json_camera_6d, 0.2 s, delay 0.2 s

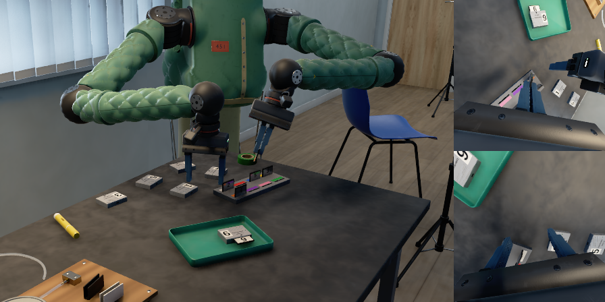R -56 69 1407, -3 94 33, -99 -8 15, 73. L 84 -4 1433, -34 94 -1, -94 -34 0, 2. Camera 615, 3 -94 -33
{"right": {"position": [-0.056, 0.069, 1.407], "rotation": [-0.167, 0.318, -0.933, -0.985, -0.085, 0.147], "gripper": 0.073}, "left": {"position": [0.084, -0.004, 1.433], "rotation": [0.007, -0.010, -1.000, -0.940, -0.340, -0.003], "gripper": 0.002}}

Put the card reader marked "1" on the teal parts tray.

{"right": {"position": [-0.093, 0.049, 1.490], "rotation": [-0.476, 0.281, -0.834, -0.879, -0.184, 0.439], "gripper": 0.070}, "left": {"position": [0.089, -0.024, 1.408], "rotation": [0.498, 0.043, -0.866, -0.701, -0.567, -0.432], "gripper": 0.000}}
